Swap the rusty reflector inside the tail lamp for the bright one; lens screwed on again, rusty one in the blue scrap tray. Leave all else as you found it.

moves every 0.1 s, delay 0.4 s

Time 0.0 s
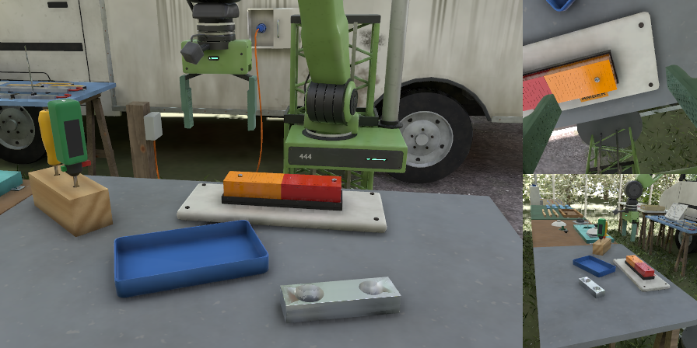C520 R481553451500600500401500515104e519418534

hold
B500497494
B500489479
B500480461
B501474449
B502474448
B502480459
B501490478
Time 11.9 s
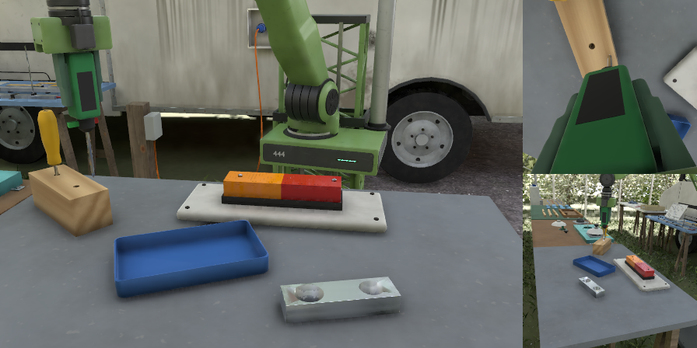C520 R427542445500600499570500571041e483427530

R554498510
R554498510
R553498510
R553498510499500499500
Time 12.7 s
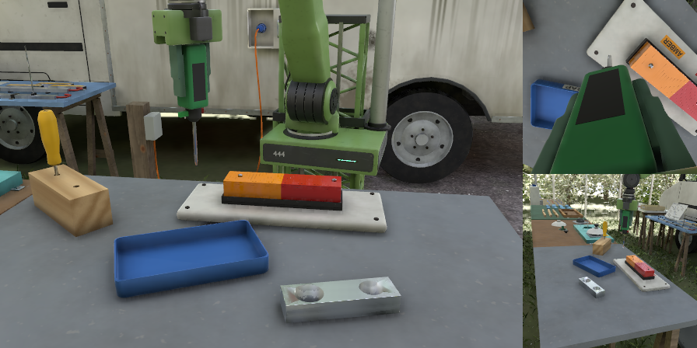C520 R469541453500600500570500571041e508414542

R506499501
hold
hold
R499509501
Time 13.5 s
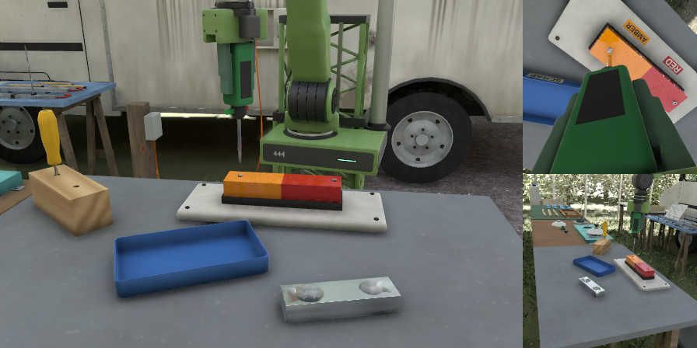C520 R489540457501600499570500571041e518411548

R500508500
hold
hold
hold
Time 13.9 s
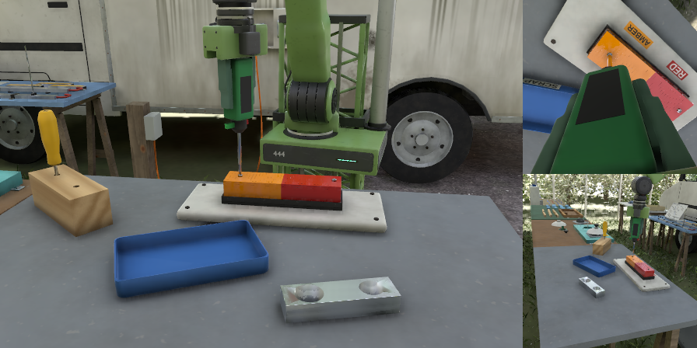C520 R489547457501600499570500571041e517412545

R500509500
hold
hold
hold
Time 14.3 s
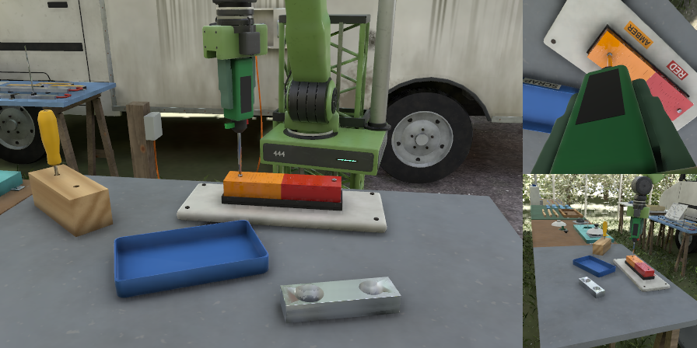C520 R489547458501600499570501571041e517412544

hold
R500509500
hold
hold
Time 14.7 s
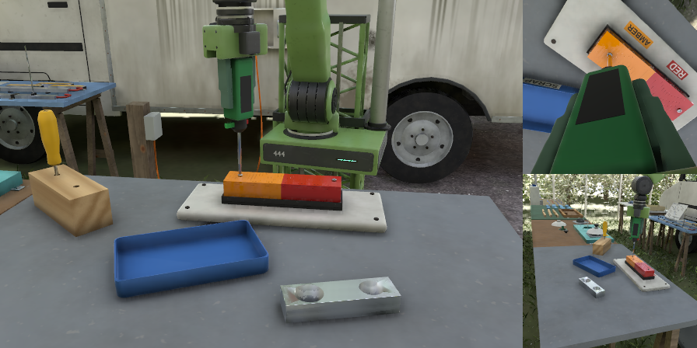C520 R489547458501600498570501571041e517412545

R500509499
hold
hold
R500509500
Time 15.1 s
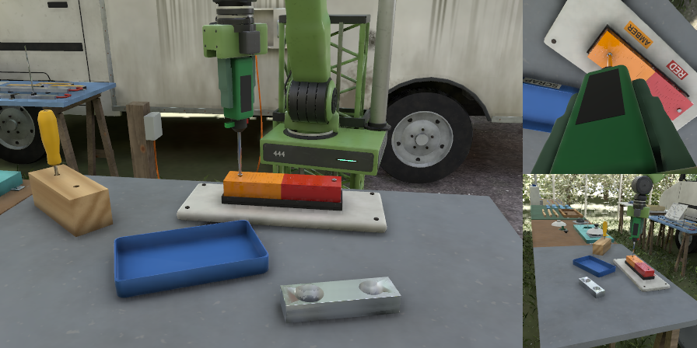C520 R489547458501600498570501571041e517412545

hold
R500509500
hold
hold
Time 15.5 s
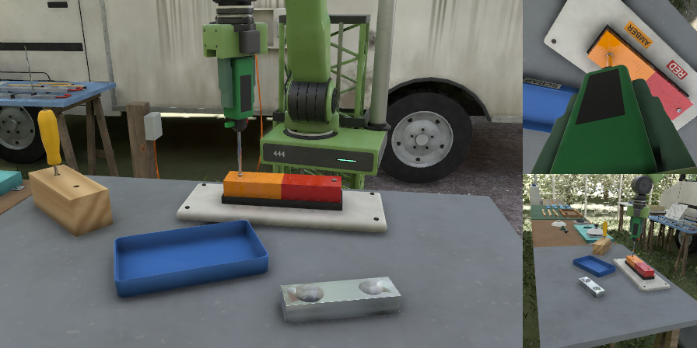C520 R489546458501600499570501571041e517412545

R500509500
hold
hold
hold
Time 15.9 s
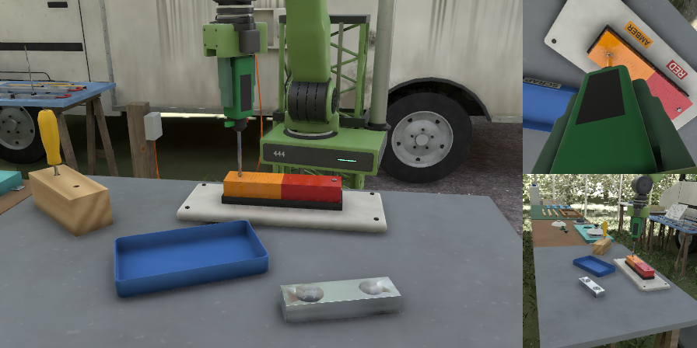C520 R489546458501600498570501571041e517412545

R500509499
hold
hold
R500508500
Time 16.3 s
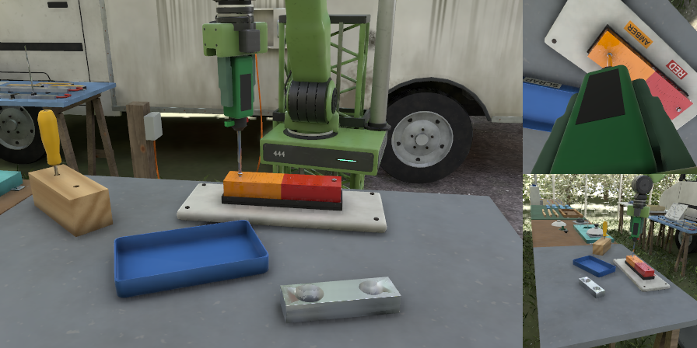C520 R489546458501600498570501571041e517412545

R500506500
R500500500
R504493499
R519489497
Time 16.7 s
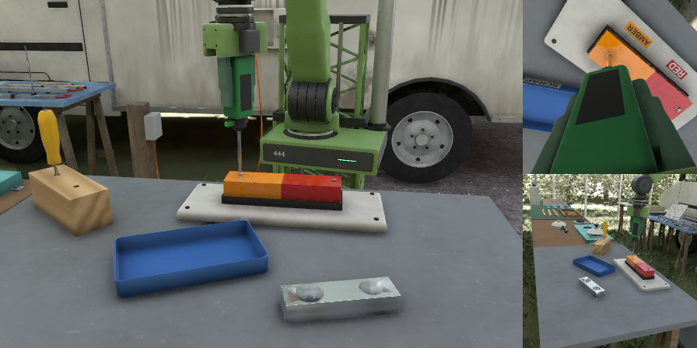C520 R489546457501600499570500571041e517412545

R535488495
R545492493
R547495492
R548497492
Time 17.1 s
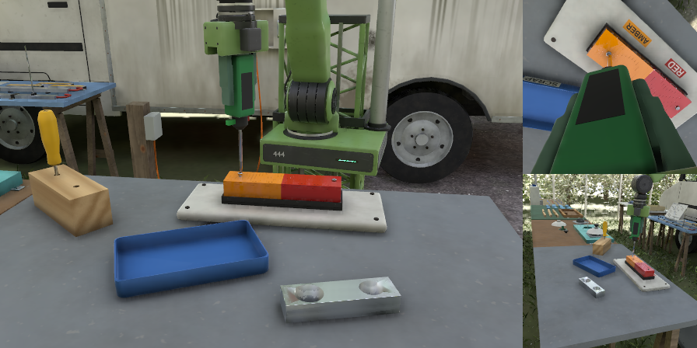C520 R490545457501600499570500571041e517412546

R548498492
R547499492
R544499492501501499500
R535499494
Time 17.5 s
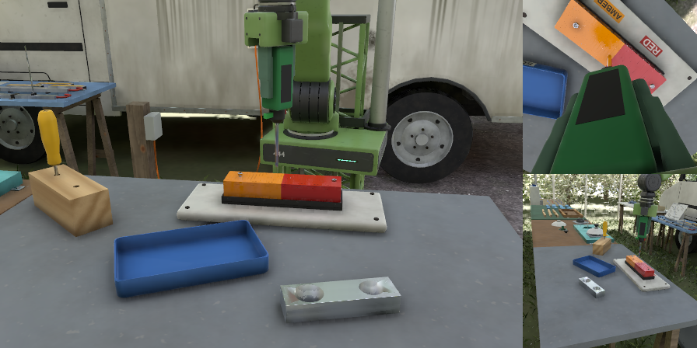C520 R509542454500600499570501571041e525410547

R525499496
R513499498
R504500499
hold
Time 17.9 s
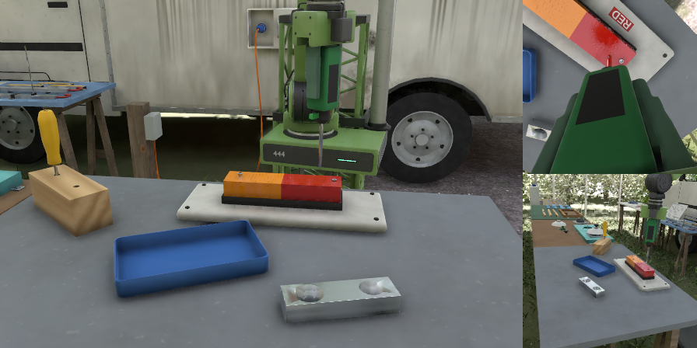C520 R528541451500600500571500570041e533411546

hold
R499507500
R499514500
R499515500
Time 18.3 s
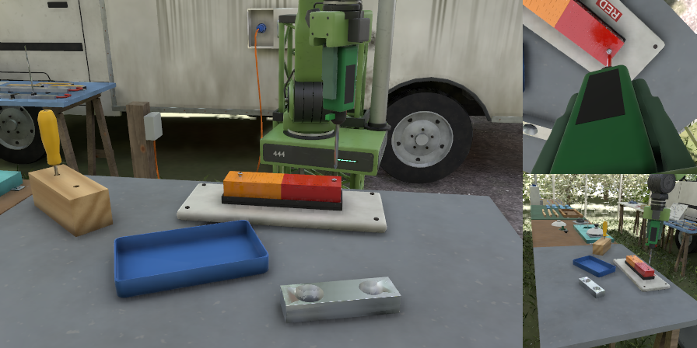C520 R533542451501600500571500570041e535411545

R500509500
R500507500
R500508500
hold
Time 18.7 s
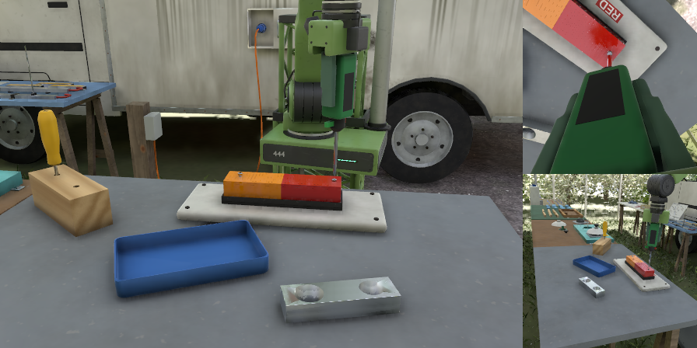C520 R533545451501600500571499570041e535412543

R500508500
hold
hold
hold
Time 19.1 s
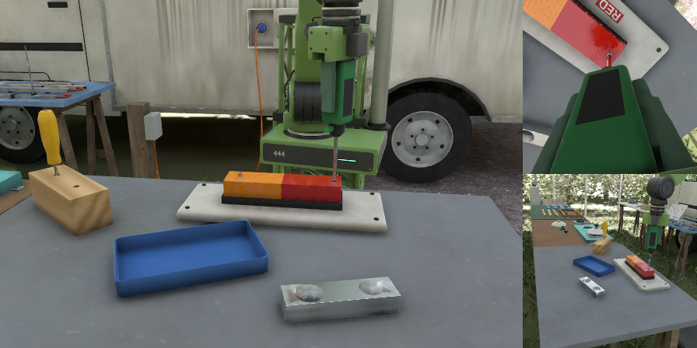C520 R533547451501600499571500570041e535412541

hold
R500509500
hold
hold
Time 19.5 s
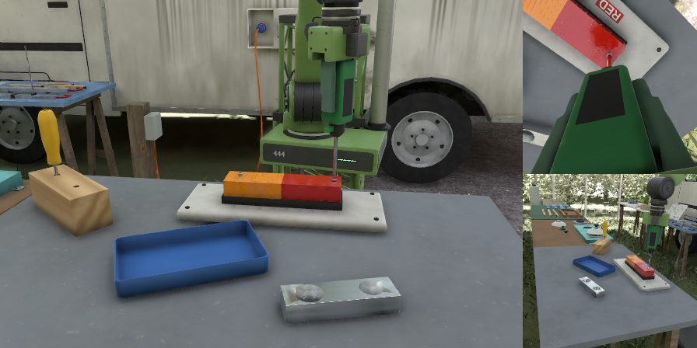C520 R533547451501600499571500570041e535412541

R500509499
hold
R500509500
hold
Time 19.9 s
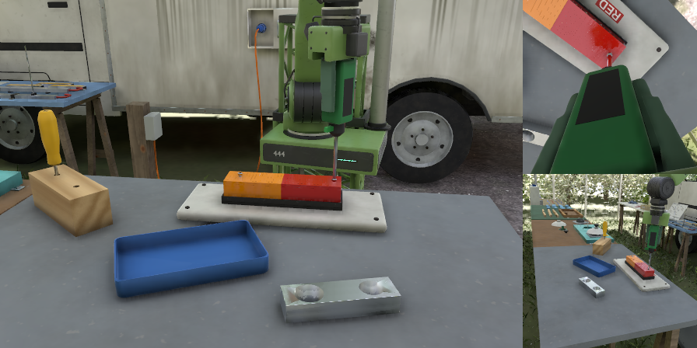C520 R533547451501600499571500570041e535412541

R500509500
hold
R500509500
hold
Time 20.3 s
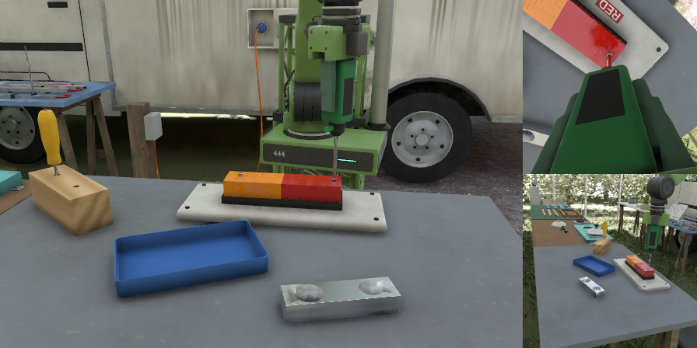C520 R533547451501600499571500570041e535412541

R500509500
hold
R500509500
hold
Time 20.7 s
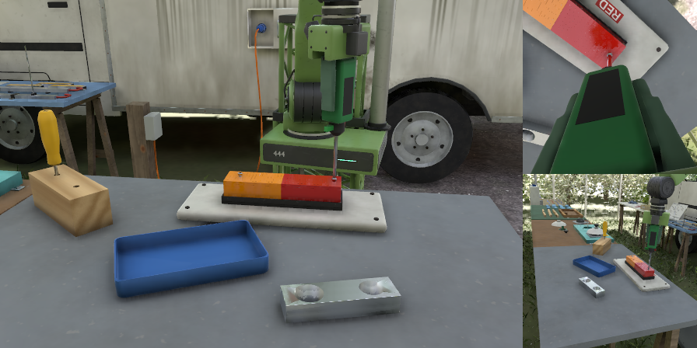C520 R533547451501600499571500570041e535412542

hold
R500509499
hold
R500509500
